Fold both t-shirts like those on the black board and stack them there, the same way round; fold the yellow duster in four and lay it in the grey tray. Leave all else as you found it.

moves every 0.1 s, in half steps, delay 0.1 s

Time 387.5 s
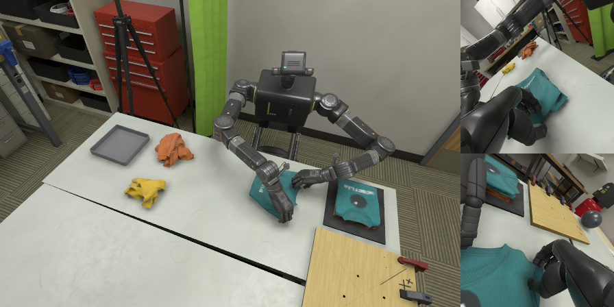C547 R566749400500600500565500424029t515525624i521569626m504569625r488570622l472572609e501699480 L593748438481598504595519476030t515476624i521431625m504431625r488430621l473428609e686718471

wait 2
Rt501499500
hold
L500498502
R500504504 Lt500500501
L498498504
hold
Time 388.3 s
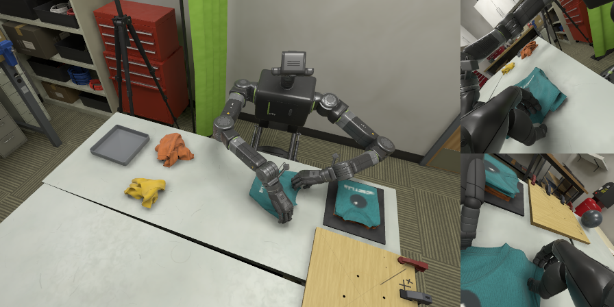C547 R566750400500600500565500424030t515524624i521569626m504569625r488570622l472572609e501700480 L593749438481598504595519476029t515475624i521431625m504431625r488430621l473428609e686718471

Lt500501500
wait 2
R498504504t500504500i500494500m500495500r500494500l500495500 Lt500494500i500503500m500505500r500504500l500505500
R496504506
Rt500504500i500494500m500494500r500494500l500495500 Li500503500m500505500r500505500l500505500
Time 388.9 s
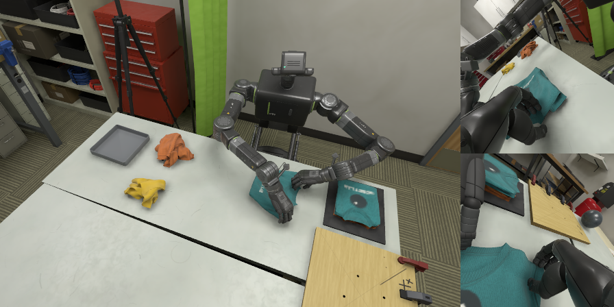C547 R566750401500600500565500424028t515525624i521568626m504568626r487569622l472571609e501700480 L593749438482598504595519476028t515475625i521432625m504432625r488431621l473429609e686718471

R494504506t500504500i500494500m500494500r500494500l500494500 Lt500495500i500503501m500505500r500505500l500505500
R496504508t500504500i500494500m500495500r500494500l500494500 Lt500495500i500503500m500505500l500505500
R494504508t500504500i500493499m500494499r500494500l500494500 Lt500495500i500505500m500505500r500505500l500505500
R496504508t500504500i500493499m500494499r500494500l500494500 Lt500495500i500506500m500505500r500505500l500505500
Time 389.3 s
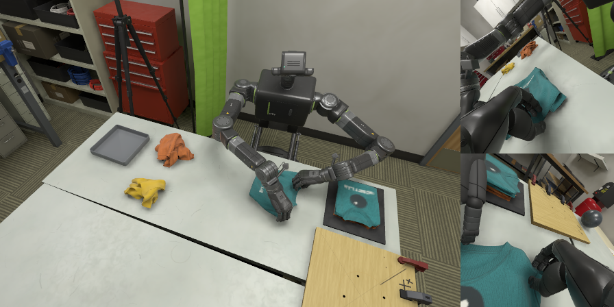C547 R565750401500600500565500424016t515529624i521560626m504560626r487560622l472563610e500700480 L593749438481598504595519476015t515468625i521436626m504439625r488438621l472436609e686718471

R494504506t500504500i500494500m500495500r500494500l501494500 Lt500495500m500505500r500505500l500505500
Rt500504500m500496500r500494500l501494500 Lt500495500i500505500m500505500r500505500l500505500
R498504504t500504500i500495499m500495500r500494499l500494500 Lt500495500i500506500m500505500r500505500l500505500
Rt500505500i500493499m500495500r500494499l500494500 Lt500495500i500506500m500505500r500505500l500505500
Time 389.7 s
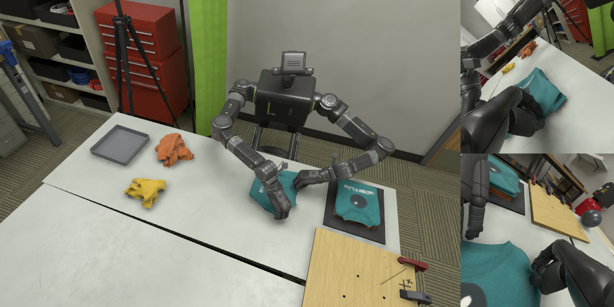C547 R565750402500600500565500424006t515533624i521554626m504555625r487553622l473555610e499700481 L593749438481598504595519476003t515462625i521442626m504445625r488444622l472442609e686718471

Rt500506500m500495500 Lt500494500i500506500m500505500r500505500l500505500
Rt500501500m500494500 Lt500495500i500507499m500505500r500505500l500505500
Rt501514496i499493498m500495498 Li500505498m500501499r500505500l500504500
Rt503527490i498487495m501492496 Lt501485494i499511496m500506497
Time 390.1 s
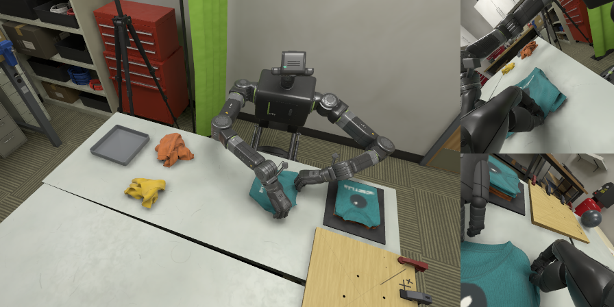C547 R565749402500600500565500424002t515534625i522551626m504551627r487547621l472550610e499699481 L593749438481598504595519476000t515458626i521447626m504450626r488450622l472448609e686718471

Rt504535484i498482492m501490494 Lt503472488i498516493m501509496
Lt504465483i497520491m501511495
Rt505534484i499482491
Ri499481491
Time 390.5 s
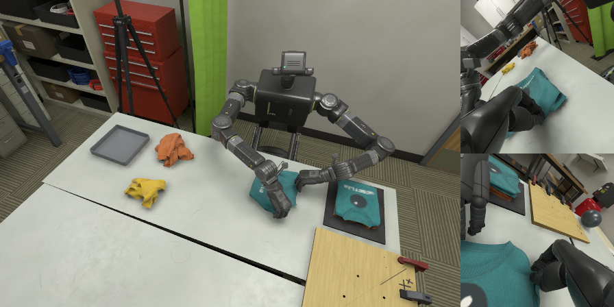C547 R565750402500600500565500424000t514536625i520550625m503550626r487547621l472550610e499699481 L593749438481598504595519476000t515454624i522449626m504452626r488453622l472451609e686718471

R496500504t505534484 L496492502500500498500
R492488504 L490480504500500496500e493486490
R490476504500500498500 L486468505498500494500
R488468503498500496500 L484462505498500492500
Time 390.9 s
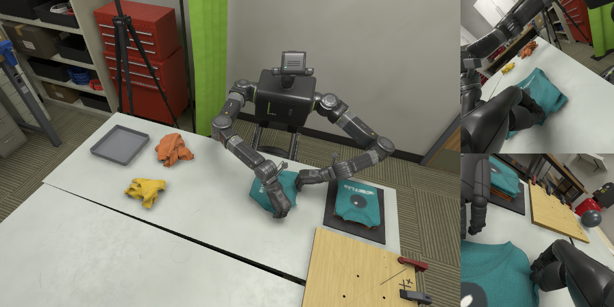C547 R565749402500600500565500424000t515537625i521551626m503549626r487547621l472550610e499699481 L592748438482598504595518476000t514450623i523449626m503453625r488453622l472451609e686717470

R488466505498500494500 L486464507498500492500
R490466506 L486464505498500492500
R490466504500500496500 L486464505496500492500
R490466504498500496500 L484464505496500494500t501506501i498501499m501497500r500496500l500496500
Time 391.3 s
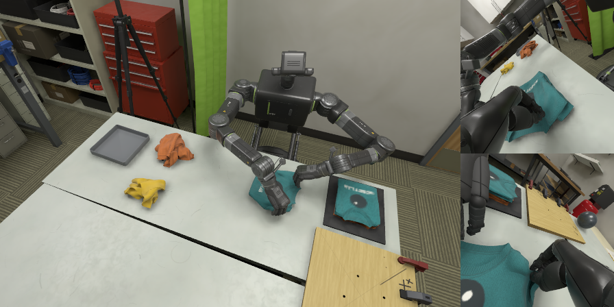C547 R562743402503600499565497424000t515537625i521551626m503549626r487547621l472550610e496697482 L590741439488599503596513476000t514450623i523449626m503453625r488453622l472451609e683714467

R490474504 L486472505498500494500t500507501i498500500
R494484504 L492482504t500506500i499501500m500497500
Lt500502499
Lt500501499i500504499
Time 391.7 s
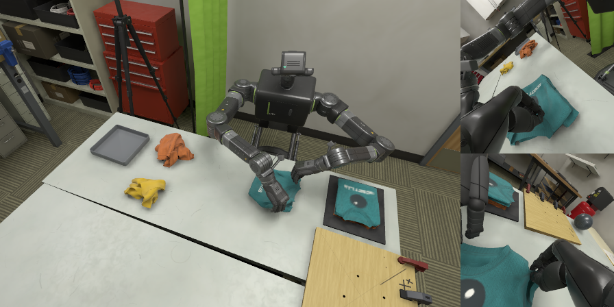C547 R561738403505600498565496424000t515537625i521551626m503549626r487547621l472550610e494696483 L588736439492600502597509476000t515455624i522446627m504451625r488450622l472447609e680711464

Lt500499499
Lt500497499i499503499m500500501
Lm500501500
hold
R496498504
hold
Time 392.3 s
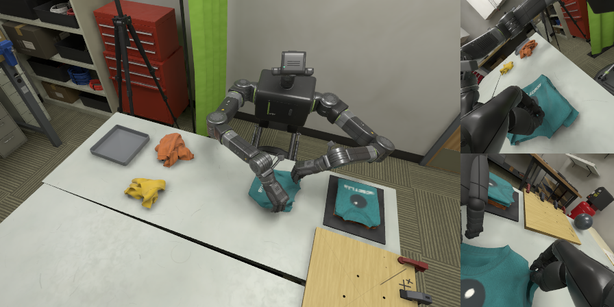C547 R561738403505600498565496424000t515537625i521551626m503549626r487547621l472550610e494696483 L588736439491600502597509476000t514456623i522448626m503450625r488449622l472447609e680711464

hold
hold
Lt501498499i500502499
hold
hold
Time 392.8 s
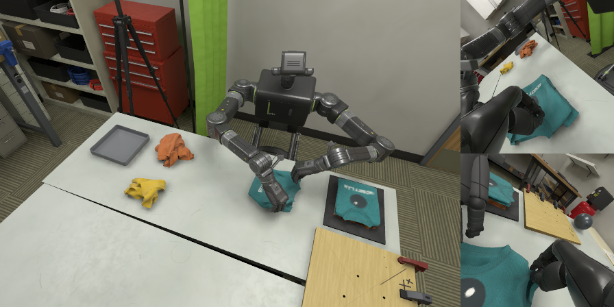C547 R561739403505600498565496424000t515537625i521551626m503549626r487547621l472550610e494696483 L588736439491600502597509476000t514456623i522448626m503450625r488449622l472447609e680711464

R492484508500500498500 L510498496503500514500t500499500i500501500m500499500r500498500l500499500
R485470513500500496500e484486507 L525498489507500528500t500509501i501492502m500490501r499492501l500492501
R481460515498500494500 L535500484510500537500t500521501i502482501m500482501r499481501l499482501
R485462517498500494500 L533500486508500536500t500524500i500479500m500479500r500479500l500481500
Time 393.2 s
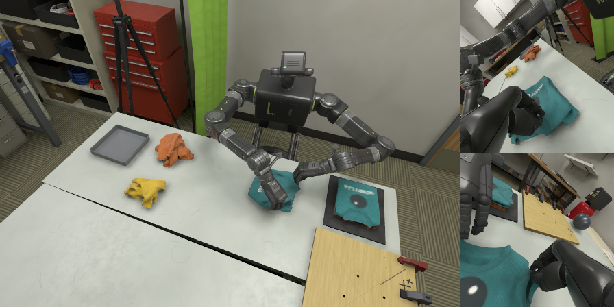C547 R559735404506600499565495424000t515537625i521551626m503549626r487547621l472550610e492695484 L590736438480598505595521476001t514460624i523445627m503445626r487444622l472442610e683713467

R481462515 L531500483508500536500t500517500m501486499l499486499
R481462517500500496500 L531502483508500536500i498491498m501492499l501492499
R481460517498500494500 L531502483510500537500e519522527
R481462517498500494500 L531502485510500537500t501501500i499499499
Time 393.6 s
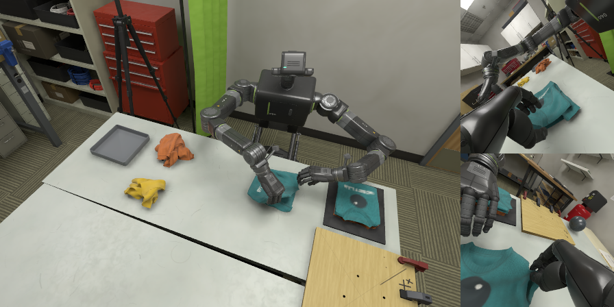C547 R556728407510600498565492424000t515537624i521551626m503549626r487547621l472550610e487692486 L596736434456589511587545478040t514481624i522426626m504427625r487426622l472424609e689719474

R481462515498500494500 L531500485508500536500t501500500i499500499
R483466515 L529502487506500534500i499501500
R490476509 L520502491505500522500
hold
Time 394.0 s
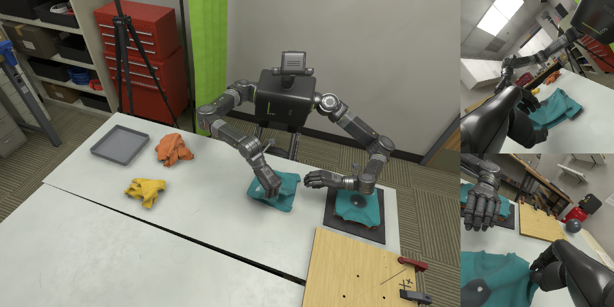C547 R553721409513599496565489424000t515537624i521551626m503549626r487547621l472550610e483690489 L601736431436575515573566482041t515481624i521425625m504426625r487426622l472423609e692723479

hold
R498498502500500498500
hold
hold
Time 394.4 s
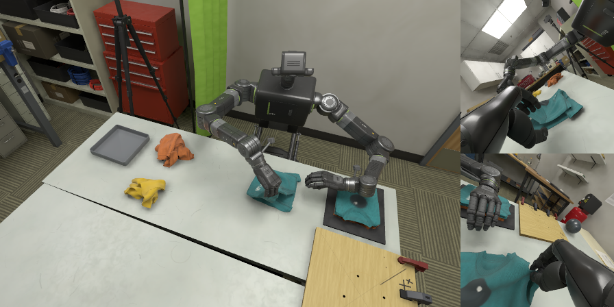C547 R553721409514599497564489424000t515537624i521551626m503549626r487547621l472550610e482690489 L602736431435574516572567482040t515481624i521426626m504426625r487426622l472423609e692725479

hold
L484502507497500486500i500501500r500502500l500502500
L469506511493500474500t501493500i500504500m500502500
L459508514492500466500t500499501i500502500
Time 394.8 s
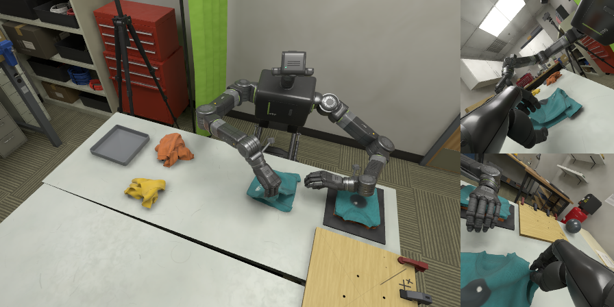C547 R553721409514599497564489424000t515537624i521551626m503549626r487547621l472550610e482690489 L600737432439578515576563481040t515481624i521426626m504426625r488427622l472424609e692724479

L459510512492500464500t500495500i500504500
L459510512492500464500t500501500i500499500
L459510512490500463500i500499500
L461510514490500463500t500501500e470472464
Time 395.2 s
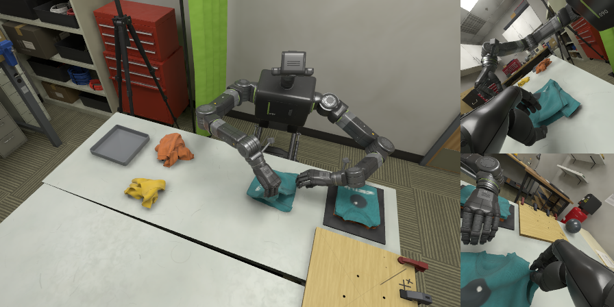C547 R553721409514599497564489424000t515537624i521551626m503549626r487547621l472550610e482690489 L593740434460591511588541478034t515477624i521429626m504428625r488428622l472425609e688721473

L463510514492500466500
L471508511493500478500
L482510505
L490510504
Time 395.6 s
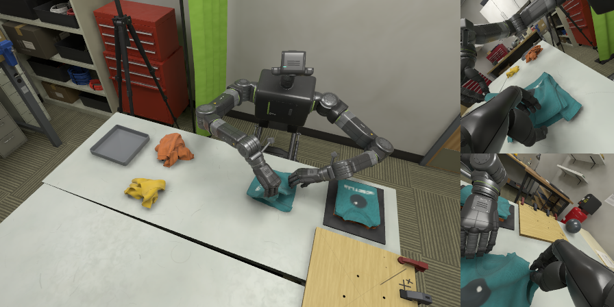C547 R553721409514599497564489424000t515537624i521551626m503549626r487547621l472550610e482690489 L587743435478597505594522476035t515478624i521428626m504428625r488428622l472425609e682716467

L492512506
L490510506
L488510505
L488510503
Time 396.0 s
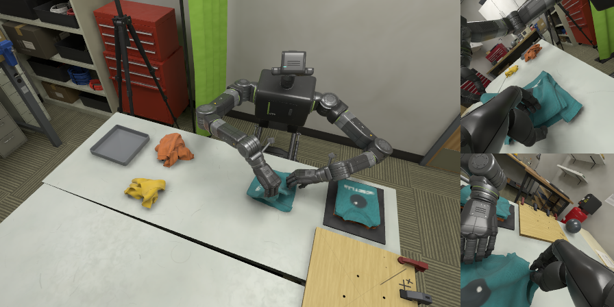C547 R553721409514599497564489424000t515537624i521551626m503549626r487547621l472550610e482690489 L586745436478597505594522476035t515478624i521428626m504428625r488428622l472425609e681717467

L490510504
L494506504
hold
hold
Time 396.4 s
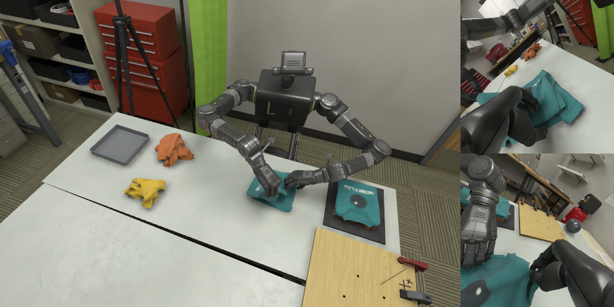C547 R553721409514599497564489424000t515537624i521551626m503549626r487547621l472550610e482690489 L584747436478597505594523476035t515478624i521428626m504428625r488428622l472425609e680718466

hold
L496496502t500497500i500504500m500503500r500504500l500503500
L494496504t500496500i500506500m500504500r500506500l500505500
L492496504t500496500m500504500l500505500
L494498504t500496500i500506500m500504500r500506500l500505500
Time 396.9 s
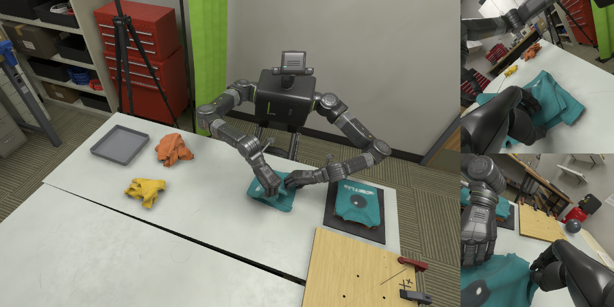C547 R553721409514599497564489424000t515537624i521551626m503549626r487547621l472550610e482690489 L584747436478597505594523476028t515475624i521432626m504431625r488432622l472429609e680718466

L494498504t500497500i500506500m500504500r500506500l500505500
L494498504t500497500i500506500m500504500r500506500l500505500
L492496504t500496500i500506500m500505500r500506500l500506500
L492496504i500506500m500504500r500506500l500506500
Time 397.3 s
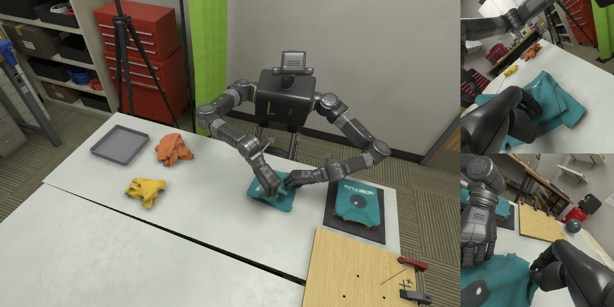C547 R553721409514599497564489424000t515537624i521551626m503549626r487547621l472550610e482690489 L583747437478597505594523476019t515472624i521439626m504436625r488439622l472435609e680718466

L492496504t500496500i500506500m500505500r500506500l501506500
L494498504t499496500i500507499m500505500r500506500l501506500
Lt499496500i500507499m500505500r500506500l500506500
L498498502t500496500i500506499m500505500r500506499l500505500
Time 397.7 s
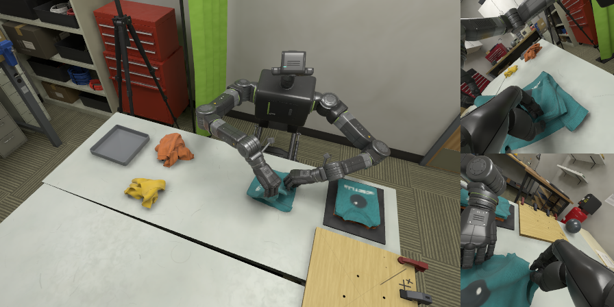C547 R553721409514599497564489424000t515537624i521551626m503549626r487547621l472550610e482690489 L581747437478597505594523476007t515467624i521447625m504442625r487447622l473443609e679719465

Lt500495500i500504499m500505500r500506499l500506500
Lt500495500i500504499m500505500l500506500
Lt500494500i500503499m500505500r500502500
Lt500493500m500505500
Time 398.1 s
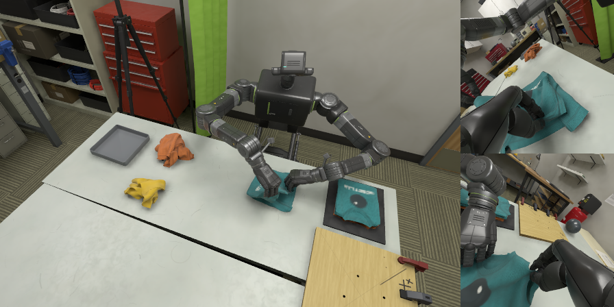C547 R553721409514599497564489424000t515537624i521551626m503549626r487547621l472550610e482690489 L581747437478597505594523476001t515464625i521450625m504448626r487453621l472450610e679719465

Lt500496499i500502499
Lt501484494i499508497m500505497
Lt503472489i498515494m500507496
Lt504464483i497520491m501509494
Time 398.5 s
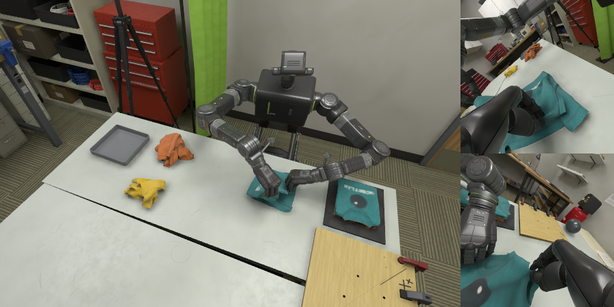C547 R553721409514599497564489424000t515537624i521551626m503549626r487547621l472550610e482690489 L581747437478597505594523476000t515463625i521449626m504450626r487453621l472451609e679719465

Li498520491m501509495
L498496502
L494486504
L490474506500500498500
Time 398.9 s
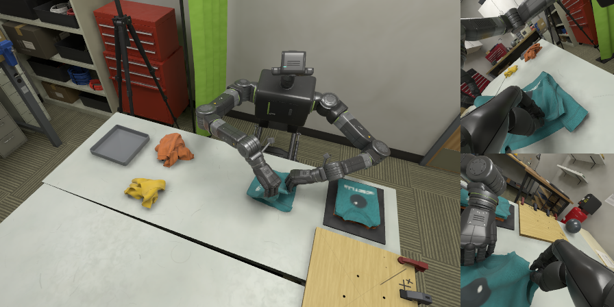C547 R553721409514599497564489424000t515537624i521551626m503549626r487547621l472550610e482690489 L581747437478597505594523476000t514462625i522450625m504450625r487453621l472451609e679719465

L488466507
L486466507498500498500
L486468509498500496500
L486466509
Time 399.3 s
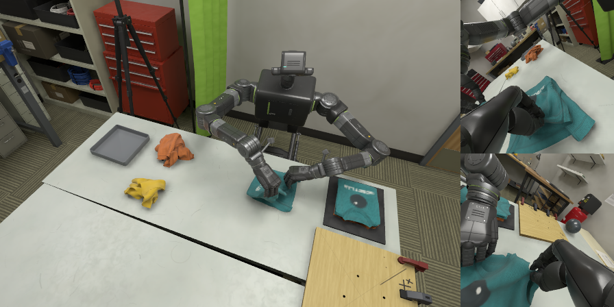C547 R553721409514599497564489424000t515537624i521551626m503549626r487547621l472550610e482690489 L579741438479598505595521476000t514461625i522450625m504450625r487453621l472451609e677717463

L486466509e487480487
L488466507500500498500
L488466507
L486466507500500498500
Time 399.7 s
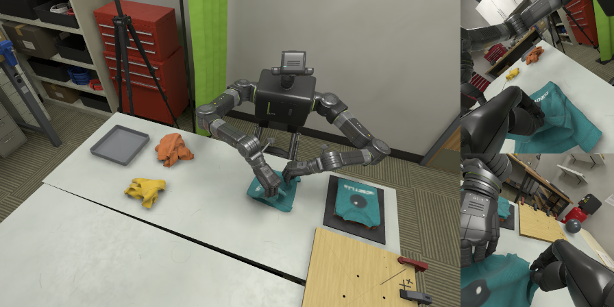C547 R553721409514599497564489424000t515537624i521551626m503549626r487547621l472550610e482690489 L576735439481598505595519476000t514461625i522450625m504450625r487453621l472451609e675713461

L486466507498500498500
L486468507498500498500
L492478506
L496488504500500498500
